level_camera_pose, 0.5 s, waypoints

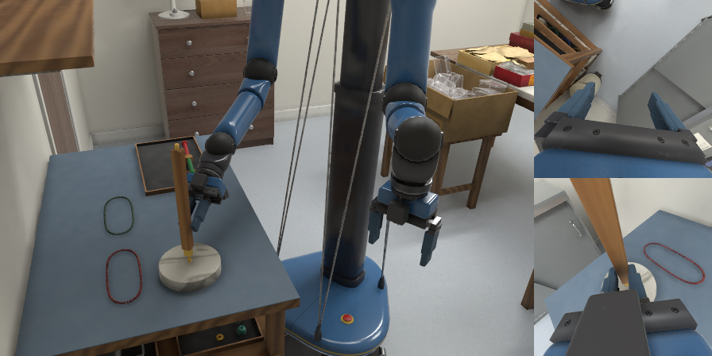R -184 649 912, -29 50 -82, -94 0 33, 21. L 249 558 711, 0 100 0, 78 0 -63, 94. Base. Camera 777, 0 50 87, 100 0 0
R454662478471550418406500533021 L562640428500600500578500437094 B500500500

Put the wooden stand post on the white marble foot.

R454667478471550418406500533000 L562639428
